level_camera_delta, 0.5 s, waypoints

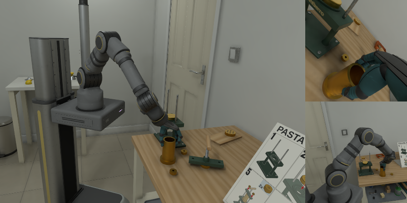R 89 421 787, 0 100 0, 95 0 32, 45, tips 12 10 104, 20 68 105, 6 68 105. Base. Camera 503, 1 30 95, 100 -5 0

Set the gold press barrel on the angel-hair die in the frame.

R479431527500501499485t503528494i499484498m499485496 B500500500
